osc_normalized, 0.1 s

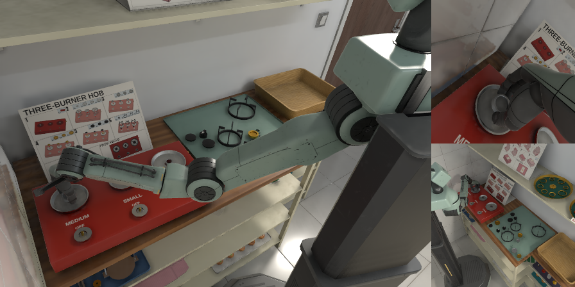R 326 724 103, 0 0 -100, 89 46 0, 39, tips 20 26 149, 31 84 150, 8 84 150, -13 51 67. Base. Camera -385 467 909, 72 -23 -65, -22 -97 9

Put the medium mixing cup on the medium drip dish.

[0.000, 0.000, 0.000, 0.000, 0.000, 0.000, 0.31, 0.000, 0.000, 0.000, 0.000, 0.000, 0.000, 0.000, 0.000, 0.000, 0.000, 0.000, 0.000, 0.000, 0.000, 0.000]
